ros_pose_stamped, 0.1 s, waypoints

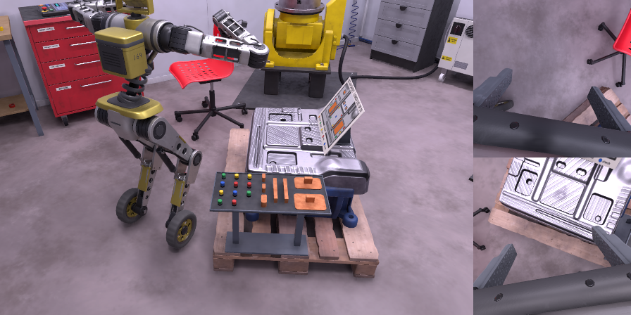R 389 -283 931, 39 -23 -89, -50 -87 0, 110. L 373 366 931, 16 37 -91, 91 -41 0, 110. Base. Camera -1046 -1135 1505, 70 43 -57, 52 -86 -1
right_pose: {position: {x: 0.3889, y: -0.2827, z: 0.9306}, orientation: {x: 0.940, y: -0.251, z: 0.223, w: 0.061}}
right_gripper: {position: 0.1100}
left_pose: {position: {x: 0.3734, y: 0.3664, z: 0.9310}, orientation: {x: -0.821, y: -0.531, z: -0.174, w: 0.115}}
left_gripper: {position: 0.1100}
base: {forward: 0.0000, left: 0.0000, turn_left: 0.000}

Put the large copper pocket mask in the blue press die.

right_pose: {position: {x: 0.3881, y: -0.2822, z: 0.9313}, orientation: {x: 0.940, y: -0.251, z: 0.225, w: 0.060}}
left_pose: {position: {x: 0.3720, y: 0.3669, z: 0.9317}, orientation: {x: -0.821, y: -0.532, z: -0.175, w: 0.114}}
base: {forward: -0.0001, left: -0.0001, turn_left: -0.055}
